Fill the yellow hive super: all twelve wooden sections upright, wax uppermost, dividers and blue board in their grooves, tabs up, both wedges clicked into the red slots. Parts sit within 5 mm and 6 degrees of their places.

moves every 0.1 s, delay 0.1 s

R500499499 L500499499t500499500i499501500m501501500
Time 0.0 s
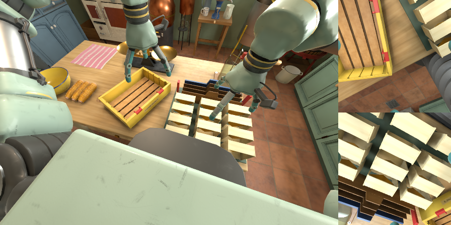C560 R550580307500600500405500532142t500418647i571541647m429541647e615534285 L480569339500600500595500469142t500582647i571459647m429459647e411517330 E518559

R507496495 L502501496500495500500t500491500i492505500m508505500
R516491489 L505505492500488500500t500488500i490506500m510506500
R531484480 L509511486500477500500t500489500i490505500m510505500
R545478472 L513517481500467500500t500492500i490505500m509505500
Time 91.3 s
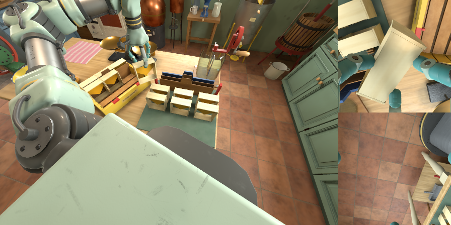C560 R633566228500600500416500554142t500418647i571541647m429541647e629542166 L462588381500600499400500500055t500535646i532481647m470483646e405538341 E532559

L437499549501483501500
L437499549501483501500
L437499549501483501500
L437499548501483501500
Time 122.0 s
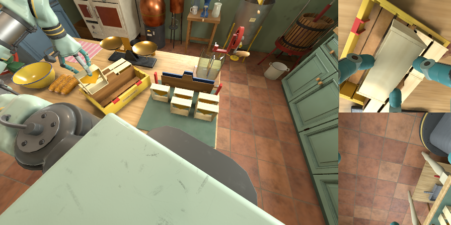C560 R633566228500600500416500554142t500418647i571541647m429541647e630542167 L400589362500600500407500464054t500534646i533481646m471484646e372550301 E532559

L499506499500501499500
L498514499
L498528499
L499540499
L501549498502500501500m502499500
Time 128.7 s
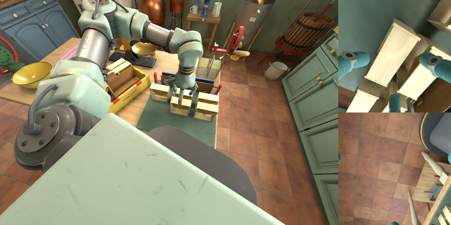C560 R632566228500600500416500554142t500418647i571541647m429541647e629542166 L516611341500600500429500570074t500545647i539478647m461478646e449538356 E532559

hold
hold
L497500501
hold
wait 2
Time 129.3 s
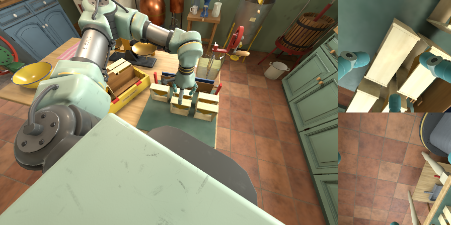C560 R632566228500600500416500554142t500418647i571541647m429541647e629542166 L516611342500600500429500570074t500545647i539478647m461478646e448538356 E532559

hold
L499505499
L499511499
L499517499e505507501
L499519499e505508501
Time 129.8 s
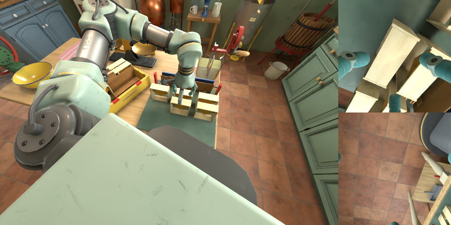C560 R632566228500600500416500554142t500418647i571541647m429541647e629542166 L516613342500600500429500570074t500545647i539478647m461478646e449540356 E532559

L499519500e505508501
L498517500e503511501
L498512500
hold
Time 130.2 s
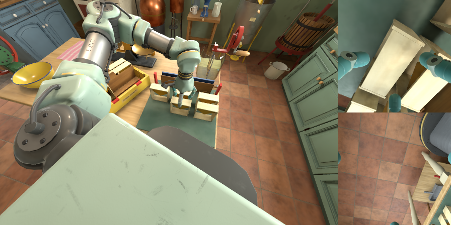C560 R632566228500600500416500554142t500418647i571541647m429541647e629542166 L516619342500600500429500570074t500545647i539478647m461478646e450542357 E532559

hold
hold
hold
Lt500495500i496502500m504501501
Lt500488500i489506500m510505501
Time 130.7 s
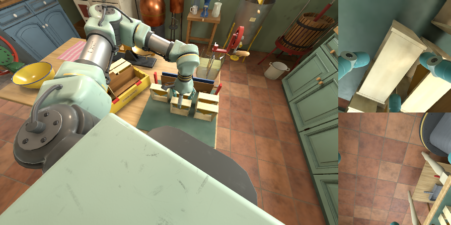C560 R632566228500600500416500554142t500418647i571541647m429541647e629542166 L516620342500600500429500570072t500544647i539478647m461478646e450543357 E532559

Lt500496499i496502499m504502500
Lt500497500i498501500m502501500
Lt500498500i499500500m501501500
Lt500495499i495503499m505503499
L499497499
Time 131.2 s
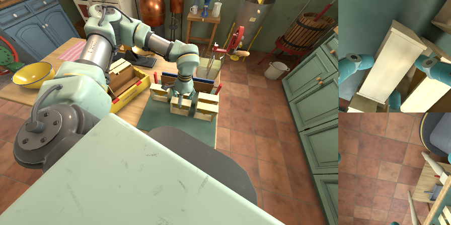C560 R632566227500600500416500554142t500418647i571541647m429541647e629542166 L516620342500600500429500570059t500536647i533481647m467481647e450543357 E532559

L498486498t500497499
L497472498
L493454498501498500500m502500500
L487440499500496500500
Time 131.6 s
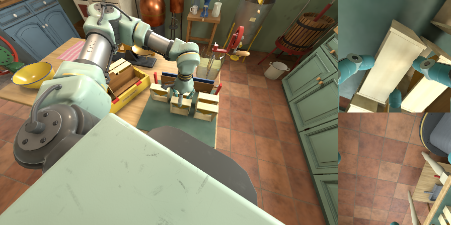C560 R632566227500600500416500554142t500418647i571541647m429541647e629542166 L516616341500600500429500570055t500534646i532481646m469483646e448539356 E532559

L476434503500493500500m502499500
L465435508500489500500
L452445514500485500500
L442456519500482500500
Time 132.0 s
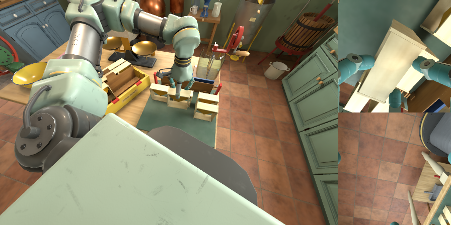C560 R632566227500600500416500554142t500418647i571541647m429541647e629542166 L509598343500600500424500565055t500534646i533481646m469483646e438529353 E532559

L435470524500479500500
L431482527500478500500e434501475
L429491529500477500500e437507473
L428496530500476500500
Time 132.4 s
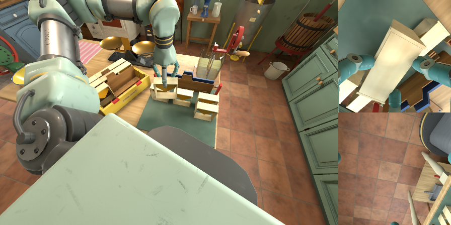C560 R633566228500600500416500554142t500418647i571541647m429541647e629542166 L491588350500600500412500547055t500534646i533481646m469483646e417528346 E532559

L428498531500476501500
L428499530499476501500
L428499531500476501500
L428499530500476500500
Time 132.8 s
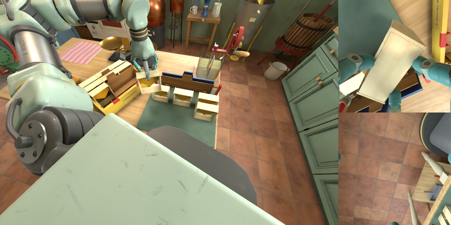C560 R633566228500600500416500554142t500418647i571541647m429541647e629542166 L469588360500600500403500524055t500534646i533481646m469483646e400534337 E532559

L428499530500476500500
L428499530500476500500
L428499531500476501500
L428499531500476501500
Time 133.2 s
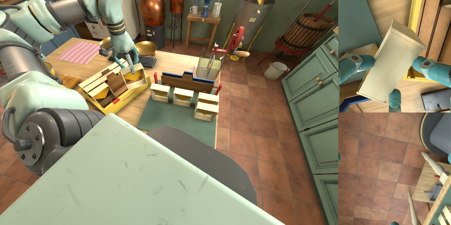C560 R633566228500600500416500554142t500418647i571541647m429541647e629542166 L448588369501600500400501499055t500534646i533481646m469483646e390541328 E532559

L429499530500476501500
L431499529500477501500
L441499524500480501500
L454499519500485501500
